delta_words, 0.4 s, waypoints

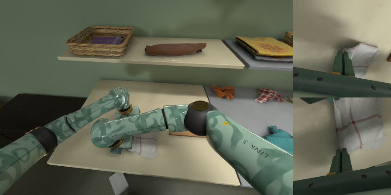R -95 540 207, 19 97 15, 98 -17 -12, 3. L -70 544 329, 21 98 -2, 97 -21 -10, 3. Base. Head 6 46. Camera 1406, 0 72 70, 100 0 0

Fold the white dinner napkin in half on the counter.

R left 13 down 14 away 1 tipaway 0 close 3 L left 11 down 13 away 1 tipaway 0 close 3 B500500500
